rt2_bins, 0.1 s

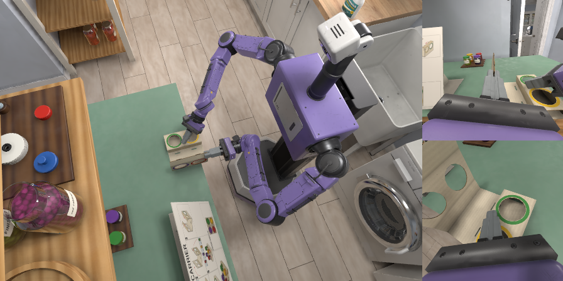R 530 -115 839, 62 45 -64, 59 -81 0, 0. L 453 9 919, 100 0 1, 0 -97 -26, 2. Base. Camera 574 371 2039, -13 -35 -93, -96 29 3

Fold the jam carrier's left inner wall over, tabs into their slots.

0 128 128 128 128 128 128 255 128 122 127 156 127 130 255 128 128 128
